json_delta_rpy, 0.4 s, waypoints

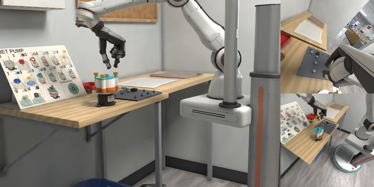R 518 291 1021, 0 -5 -100, -10 -99 5, 7, tips 22 46 176, 23 86 178, 8 62 106, -14 57 94, -30 56 85. Base. Camera -777 1357 1174, 71 -68 -18, -70 -72 -2

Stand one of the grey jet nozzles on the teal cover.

{"arm": {"position": {"x": 12.8, "y": -18.6, "z": -71.4}, "rotation": {"roll": -0.3, "pitch": 0.0, "yaw": -4.3}, "grip": 0.06, "thumb": {"thumb_x": -0.1, "thumb_y": -0.4, "thumb_z": 0.2}, "index": {"index_x": -0.4, "index_y": 1.6, "index_z": 0.3}, "middle": {"middle_x": -0.3, "middle_y": -0.2, "middle_z": 0.0}, "ring": {"ring_x": -0.1, "ring_y": 0.0, "ring_z": 0.0}, "little": {"little_x": 0.3, "little_y": 0.2, "little_z": -0.4}}}
